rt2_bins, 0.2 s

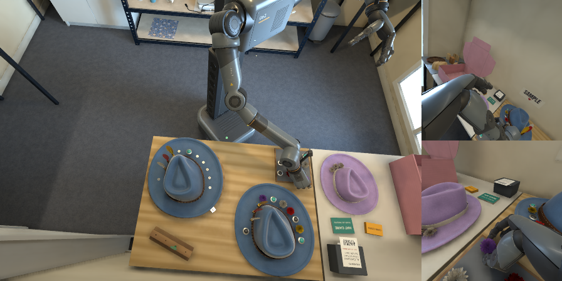R 732 -161 872, 10 49 -87, 93 -36 -10, 15, tips 17 25 123, 26 70 125, 6 43 70, -13 40 62. L 499 76 1392, 20 -83 -52, -96 -27 5, 96, tips 17 13 122, 29 -106 123, 6 -107 125, -18 -107 121. Base. Camera 638 -725 1963, -30 26 -92, 59 81 4

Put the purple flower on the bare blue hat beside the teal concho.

0 128 128 137 128 128 128 254 128 128 128 128 128 128 128 128 128 128 128 128 128 128 128 128 128 128 0 128 128 128 128 128 128 128 128 128 128 128 128 128 128 128
